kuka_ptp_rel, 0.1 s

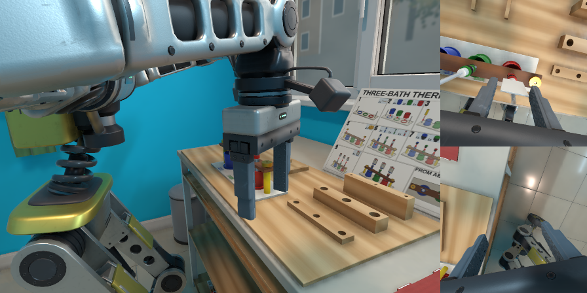R joints 116 88 -107 127 -84 96 -90, 314 -355 172, 0 0 -100, -77 -63 0, 80. L joints 105 14 -96 98 -86 87 -87, 427 0 194, 17 3 -98, 17 -99 0, 48. Torso joints 366. Base. Camera 203 -647 325, 17 95 -26, 98 -19 -5

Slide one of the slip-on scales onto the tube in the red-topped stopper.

L: PTP_REL {A1 0.13, A2 0.00, A3 0.12, A4 -0.06, A5 0.15, A6 0.14, A7 -0.06}
